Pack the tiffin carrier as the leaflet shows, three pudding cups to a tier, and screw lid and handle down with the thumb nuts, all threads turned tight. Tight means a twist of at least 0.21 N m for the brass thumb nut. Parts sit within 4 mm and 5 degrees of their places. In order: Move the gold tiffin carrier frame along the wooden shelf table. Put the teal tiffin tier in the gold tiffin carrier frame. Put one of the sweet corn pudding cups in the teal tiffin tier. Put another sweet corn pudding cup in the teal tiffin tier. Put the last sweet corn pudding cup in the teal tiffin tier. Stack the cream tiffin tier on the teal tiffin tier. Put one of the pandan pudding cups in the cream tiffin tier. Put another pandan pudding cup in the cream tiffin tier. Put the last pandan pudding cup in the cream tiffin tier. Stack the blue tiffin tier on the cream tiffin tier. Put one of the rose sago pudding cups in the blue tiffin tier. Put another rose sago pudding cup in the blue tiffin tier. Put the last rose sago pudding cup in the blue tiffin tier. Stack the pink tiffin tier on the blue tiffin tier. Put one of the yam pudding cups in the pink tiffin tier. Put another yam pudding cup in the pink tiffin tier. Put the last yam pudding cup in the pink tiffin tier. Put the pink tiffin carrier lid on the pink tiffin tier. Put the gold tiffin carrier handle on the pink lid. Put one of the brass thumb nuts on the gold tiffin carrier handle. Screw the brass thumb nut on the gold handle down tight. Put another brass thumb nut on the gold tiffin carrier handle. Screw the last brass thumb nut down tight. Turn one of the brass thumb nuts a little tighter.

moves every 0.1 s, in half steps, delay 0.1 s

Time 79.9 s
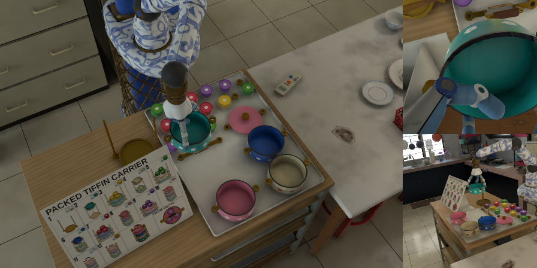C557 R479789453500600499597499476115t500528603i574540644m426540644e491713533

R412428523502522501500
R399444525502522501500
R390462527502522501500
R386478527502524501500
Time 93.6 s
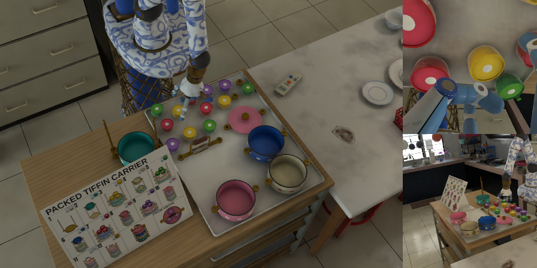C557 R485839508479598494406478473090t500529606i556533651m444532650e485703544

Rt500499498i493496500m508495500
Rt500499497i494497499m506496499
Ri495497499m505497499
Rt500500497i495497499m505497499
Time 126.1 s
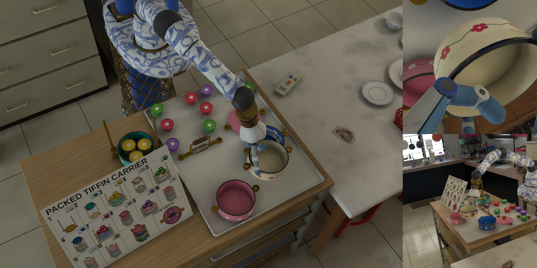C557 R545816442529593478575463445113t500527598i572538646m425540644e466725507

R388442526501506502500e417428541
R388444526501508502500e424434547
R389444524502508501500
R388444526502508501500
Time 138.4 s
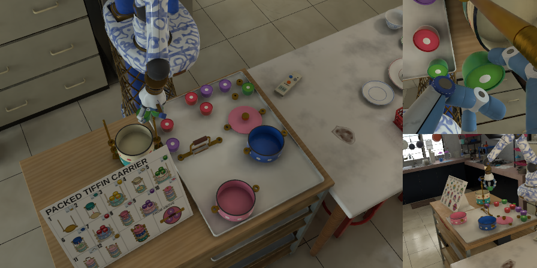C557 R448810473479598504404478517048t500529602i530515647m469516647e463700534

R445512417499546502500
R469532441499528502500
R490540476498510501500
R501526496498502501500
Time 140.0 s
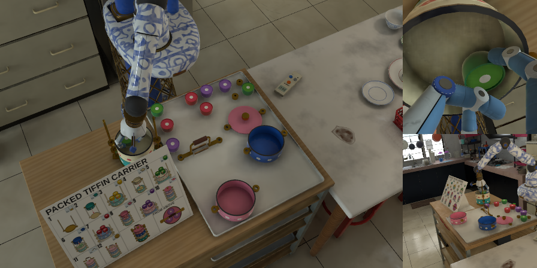C557 R437829459480597510412477543048t500529602i530515647m469516647e462715515

hold
Ri506503500m496502500
Ri510506500m493504500
Ri510506500m491505500
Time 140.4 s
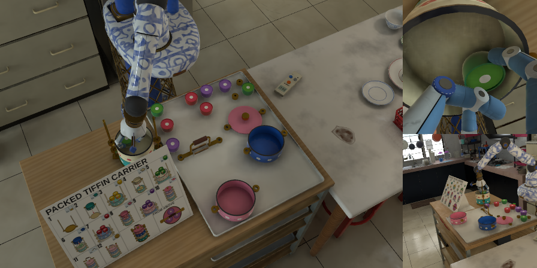C557 R437829459480597509412478543051t500529602i532516647m468517647e462715515

Ri511506499
hold
Ri508503500m496502500
Ri506501501m497501501
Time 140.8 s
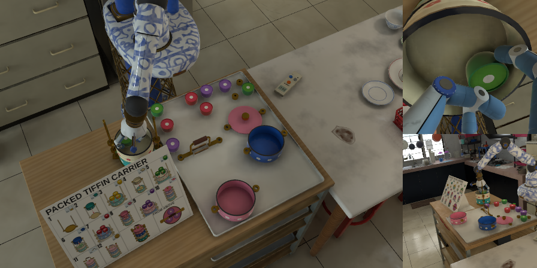C557 R437829459480597509412477543057t500529602i536519646m465519647e463715515

Ri505500502m498500501
Ri502498502m499500501
hold
hold
Ri496500498m502500499
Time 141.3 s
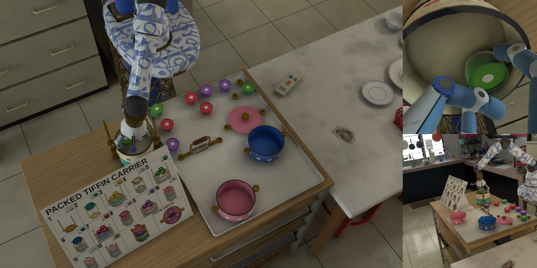C557 R437829459479597509412477543056t500529602i537517648m465518648e463715515

Ri495501497m504500498
R500496500i495503497m504500498
R502478499i499502499m501501499
R506454502500498500500i502501501m498501501
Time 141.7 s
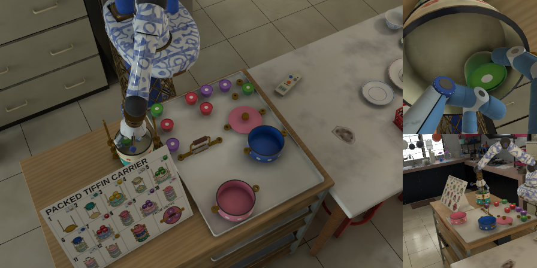C557 R437827459480597509412478543052t500529602i532518645m468518646e462714515

R504430522500492500500i503500502m497501501
R508418546500484500500i502501501m498501501
R531434567500474500500
R558462581502466501500m500501500
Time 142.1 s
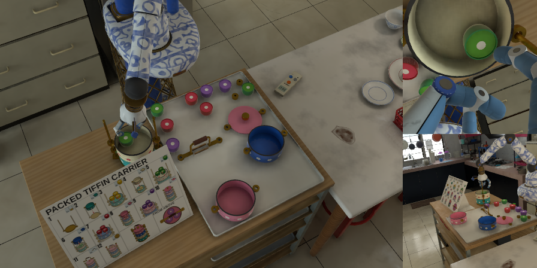C557 R440812467479598506408478532055t500529602i534519647m466519647e462703530

R581486580502462501500
R593502573502464501500
R598512570502466501500
R600516566502466501500
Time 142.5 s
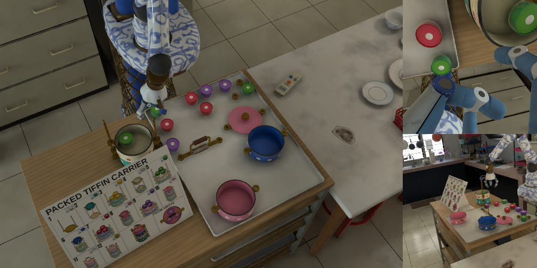C557 R460811483477597500403477506056t500529602i534519647m466520647e465696545

R598516566502466499500
R598516566502466499500
R600518564502466499500
R600518564502468501500
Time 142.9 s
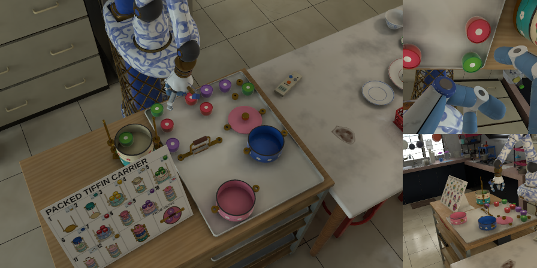C557 R481814498478597495405477480056t500529602i534520647m466520647e469694551

R598518564500468500500
R598518564501468498500
R598516564502468499500
R598518564502466499500
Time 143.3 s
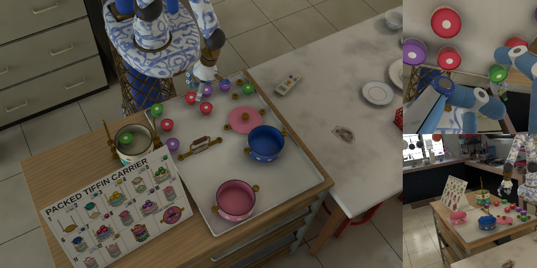C557 R503818512479597489412477458056t500529602i534520647m466520647e477696555

R598518564501466498500
R596518563501468498500
R596518563501468498500
R597518561501468498500e548524508
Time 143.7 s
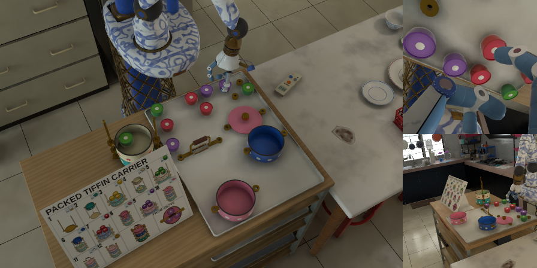C557 R525823526482597485426477437056t500529602i534520647m466520647e487699558

R599522562501468498500e550528506
R597528561501468498500
R588540557501470498500
R573550548501474498500
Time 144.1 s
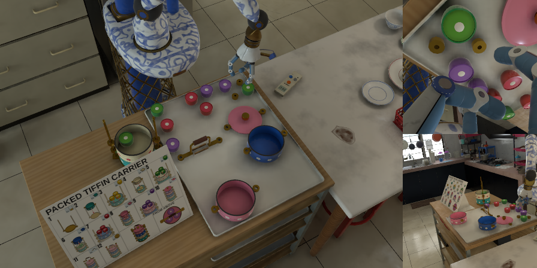C557 R546829539486597481443477421056t500529602i534520647m466520647e500707561

R542552527501484498500
R516544509
R502526501
hold
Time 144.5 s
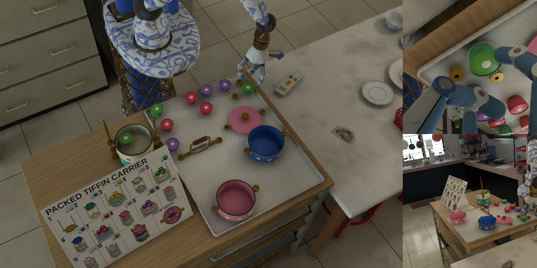C557 R551838543488597481449477417056t500529602i534520647m466520647e507713562

hold
hold
R499514496
R497530495
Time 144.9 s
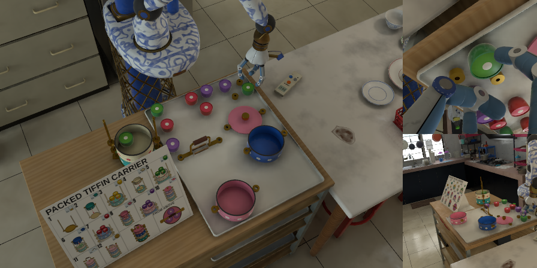C557 R551840543489597481449477417056t500529602i534520647m466520647e508714561

R494532492
R491528489
R495516490
hold
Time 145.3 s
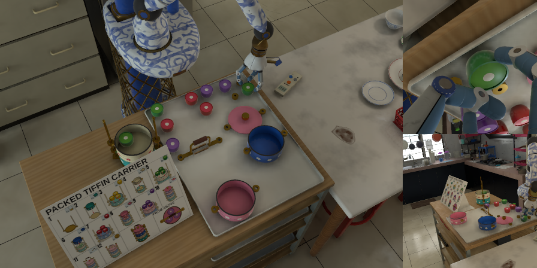C557 R550845541488597481449477417056t500529602i535520647m466520647e510717561

hold
hold
Ri493496500m506496500
hold
Ri494497500
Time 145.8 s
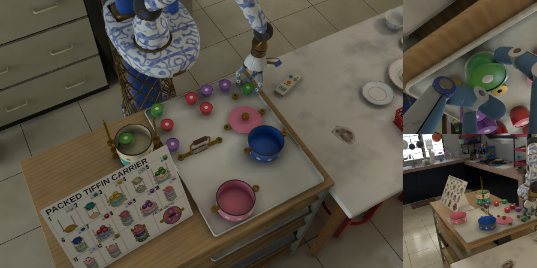C557 R550845541489597481449477417052t500529602i532518647m468518647e511717560

Ri492497499m507497499
Ri489496498m510497498
Ri486495498m513496497
Ri485496497m516496496
Ri483496496m518497495
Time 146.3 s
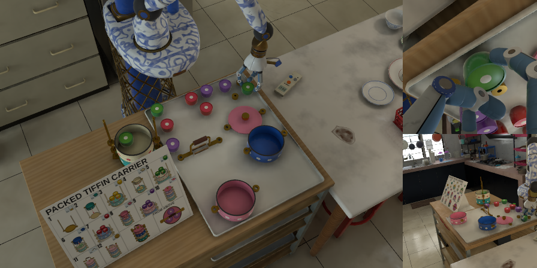C557 R550845541489597480449477417049t500529602i530516648m469516647e511717560

Ri483497495m519498495
hold
hold
R498476499
R493450496
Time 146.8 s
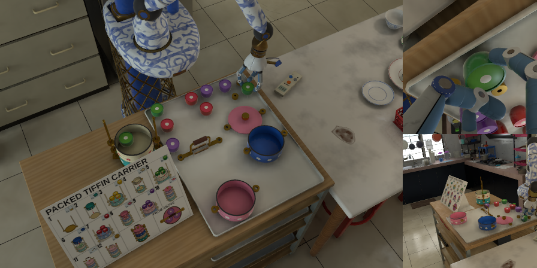C557 R550844541489597480449477417049t500529602i530516648m470516647e509716561

R468432480500496500500
R440428464501490502500
R415440448501486502500
R403458439500484500500
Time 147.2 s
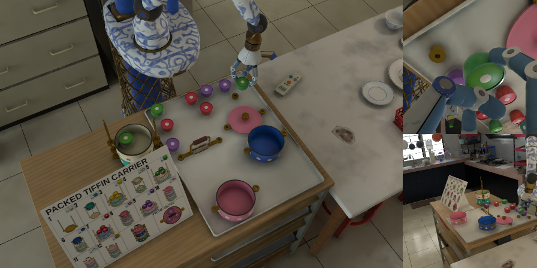C557 R538829533490597480454478414049t500529602i530515648m470516647e495704559

R398468435499484502500
R396472435499484502500
R394474434499484502500
R394474434499484502500
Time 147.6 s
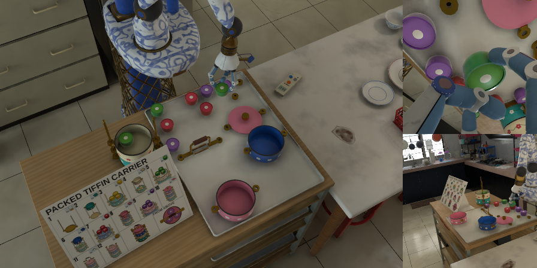C557 R516823519493598479465478409048t500529602i530515648m470516647e478696557

R396474436499484502500
R396476436499484502500
R396476436499484502500
R396476436499484502500
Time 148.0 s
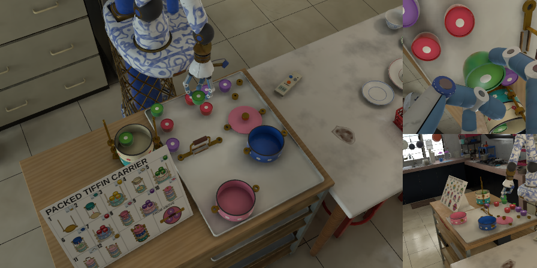C557 R493818505496598478477478405049t500529602i530515648m470516647e464692557

R396478436499484502500
R394478434499482502500
R396478435499482504500
R396478435499484504500
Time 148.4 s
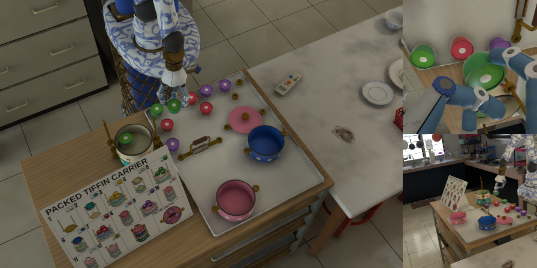C557 R470813491498598478490478403048t500529602i530515648m470516647e455691557

R396478435499484502500
R397480431499484502500
R401482426499484502500e467512457
R411486418499486502500
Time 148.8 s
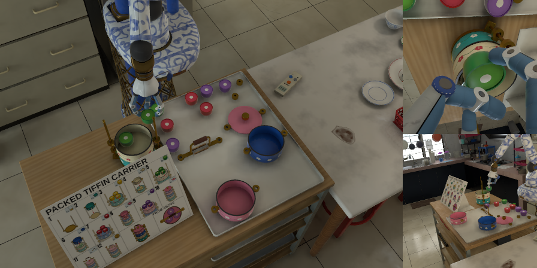C557 R448809475501598478501478402049t500529602i530515648m470516647e449692549

R439502408498490501500
R471518404498492501500
R492534435
R500540473
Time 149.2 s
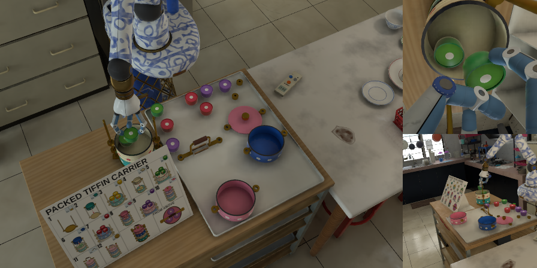C557 R439811458502598479507478403048t500529602i530515648m470516647e444697537

R502526494
hold
hold
hold
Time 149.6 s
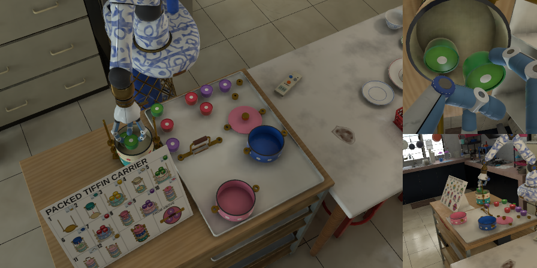C557 R439816456501597478507478403049t500529602i530515648m470516647e444700532

R503514497
R506532493
R504544493
R501546496
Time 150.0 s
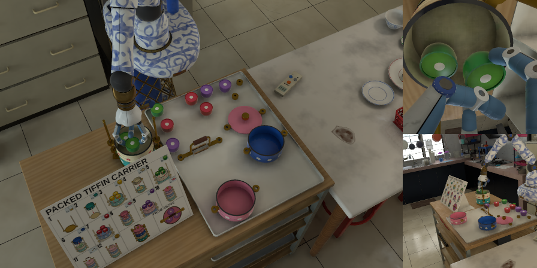C557 R440822455501597478507478403049t500529602i530515648m470516647e444703528

R501538498
R500526500
R500512500
hold
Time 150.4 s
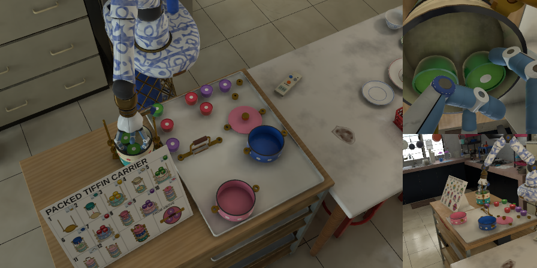C557 R440828455501597478507478403048t500529602i530515648m470516647e443706524

hold
Ri504502500m496502500
Ri507504500m493504500
Ri509505500m491506500
Ri506504500m494504500
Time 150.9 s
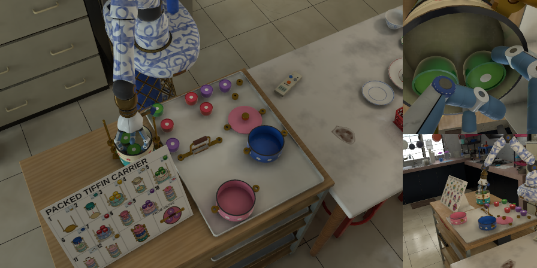C557 R440828455501597477507477403056t500529602i535518648m465519647e443706524

Ri502502500m499501500
Ri500501500m501499500
Ri498499500m504497500
Ri496497500m505495500
R500502500i495496500m503498500
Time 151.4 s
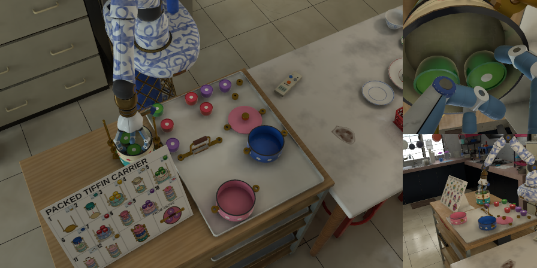C557 R440828455501597477507477403055t500529602i535519648m466518647e443706524

Ri498499500m500501500
Ri501501500m498503500
Ri503503499m497504499
R500496500i503503499m498502499
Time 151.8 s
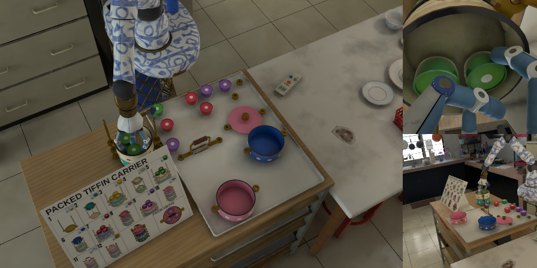C557 R440828455501597477507477403053t500529602i533517648m467518647e443706524

R501476504i501502499
R499454512500496500500
R494446529500476500500
R489454547500454500500
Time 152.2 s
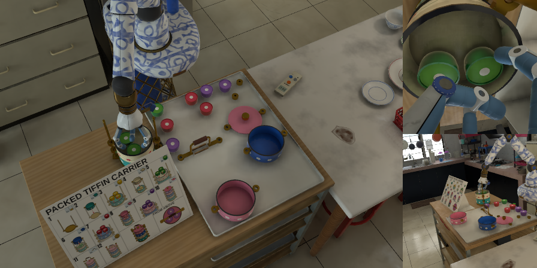C557 R440822457502597477510477403056t500529602i534520647m465520646e442701530

R494470558500440500500
R502488565502434501500m501500500
R508498565502432501500
R512502566502430499500
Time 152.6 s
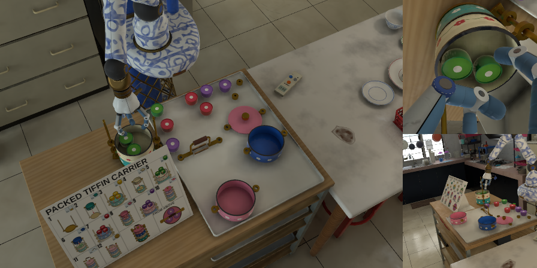C557 R439816470511597480552477418056t500529602i534520646m466520646e436696541

R515504565502430499500
R515510563502432499500
R515520563502432501500
R515528563502432501500
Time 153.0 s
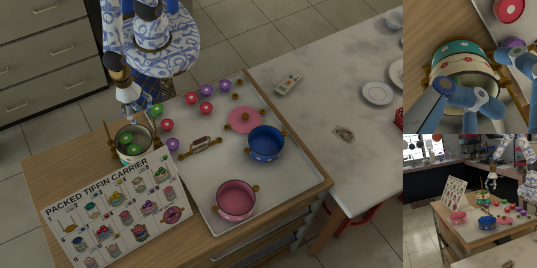C557 R443818484520597489586478455056t500529602i534520646m466520646e432695546

R516534561502432499500
R514540558502432499500
R514550558500434500500
R514558554500440500500
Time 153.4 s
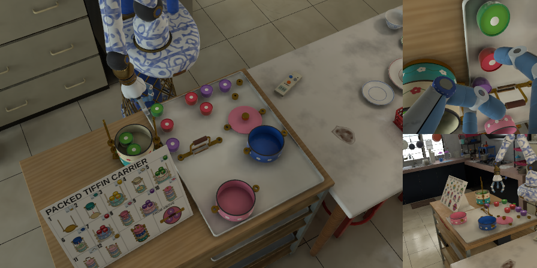C557 R446826498522597501597478503056t500529602i534520646m466520646e427698543

R509558534502460501500
R504550514502482501500
R501528502
hold
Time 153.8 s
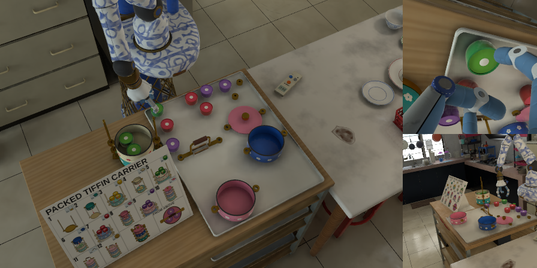C557 R448838505522597507593477528056t500529602i534520646m466520646e423703535

hold
hold
R500500500
R499508502
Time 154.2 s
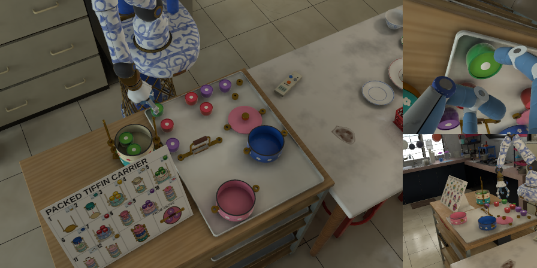C557 R448838504522597507593477527056t500529602i534520646m466520646e423703535

R499522502
R501532502
R510532503
R512522503
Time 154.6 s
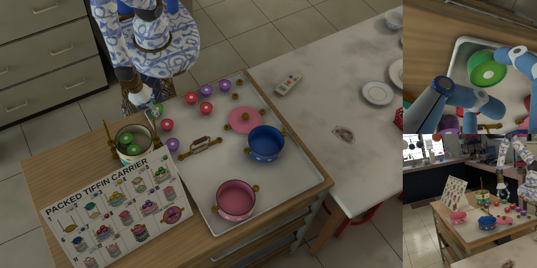C557 R449844505522597507593477527056t500529602i534520646m466520646e422707529

R508508502
hold
hold
hold
Ri494496500m506496500
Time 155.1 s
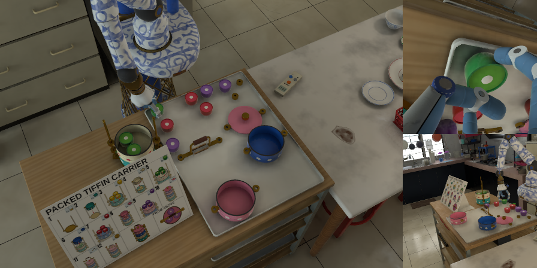C557 R450845505522597507594477527056t500529602i534520646m466520646e422708528

hold
hold
Ri493497500m507496500
Ri489496499m510495499
Ri487496498m512495498
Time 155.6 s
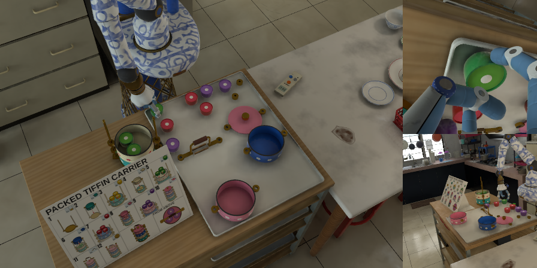C557 R450845505522597507594477527050t500529602i531517648m469516647e422707528

Ri485496497m515496497
Ri483496495m517497496
Ri483497495m518498495
hold
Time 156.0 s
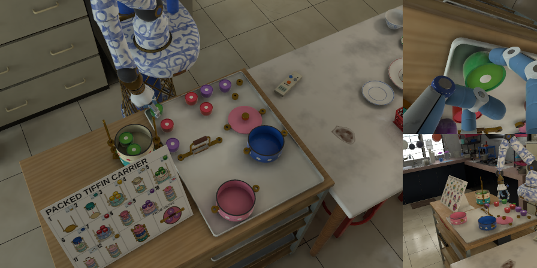C557 R450845505522597507594477527048t500529602i530516648m470515648e422707528

hold
R500482500
R499458498
R495434482500496500500
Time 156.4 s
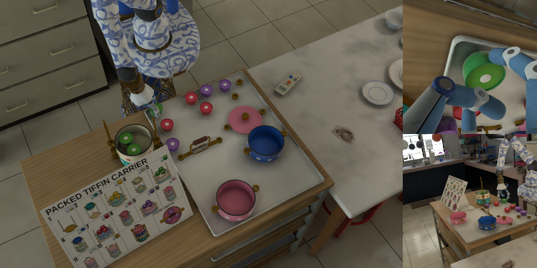C557 R449840505521597506594478527048t500529602i530516648m470515647e423704532

R491420460500492500500
R487418436500488500500
R483424420500484500500
R482432411501482498500
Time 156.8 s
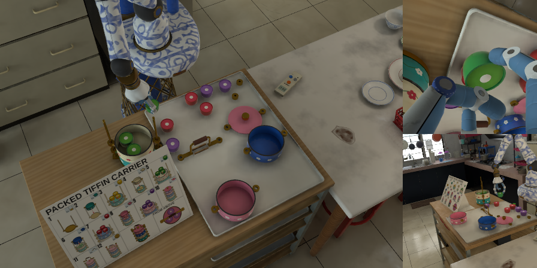C557 R447823493520598508591478535048t500529602i530516648m470515647e426699540

R481436407501482498500
R480444403500482500500
R481456399500482500500
R483480399500480500500
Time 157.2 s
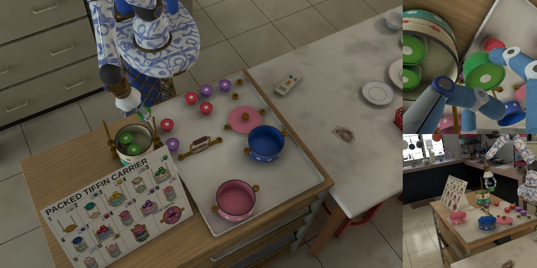C557 R443812474519598511586478546048t500529602i530516648m470515647e424702536

R489502409498482499500
R496522443498490499500
R498534479
R499524496
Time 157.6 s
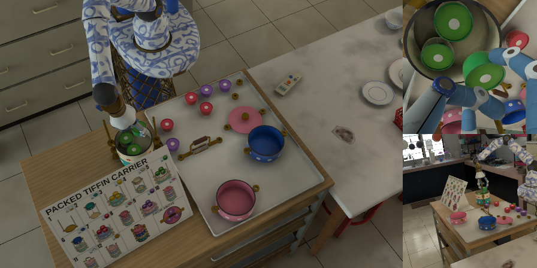C557 R441815459519597513581477554048t500529602i530516648m470515647e421713522

hold
hold
hold
R502516501
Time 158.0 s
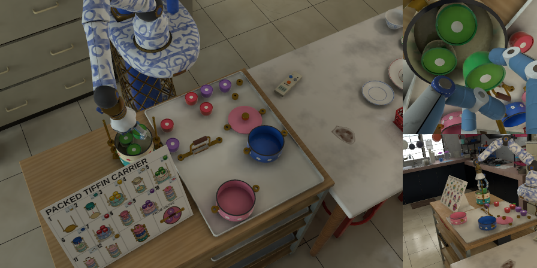C557 R441816459519597512581478554048t500529602i530516648m470515647e421713522

R504532501
R504542501
R504544501
R502536501
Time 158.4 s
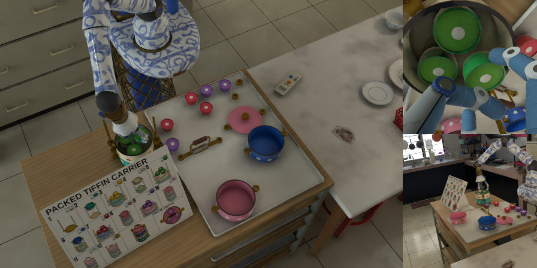C557 R442825459519597512581478554048t500529602i530516648m470515647e420717518

R500526500
hold
R500502500
hold
